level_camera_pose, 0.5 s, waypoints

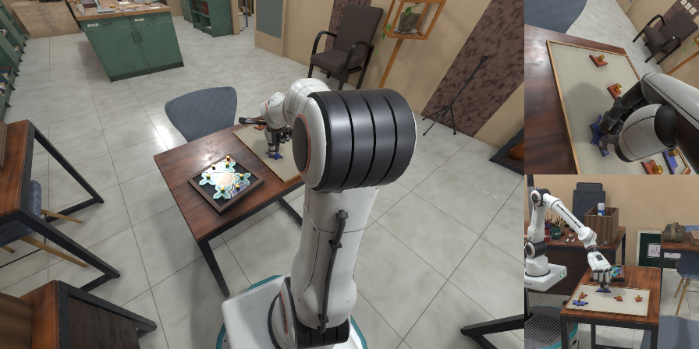R 48 568 684, 1 100 0, 18 0 98, 3, tips 21 54 177, 34 77 179, 9 79 179, -14 57 94, -30 56 85. Base. Camera 612, 0 73 69, 100 0 0
R512642421501600500518500598003t500500500i500500500m500500500r500500500l500500500 B500500500

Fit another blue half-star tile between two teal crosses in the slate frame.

R510634420500600501517499599000t501503499i500500499m500500499r500501496l500500497
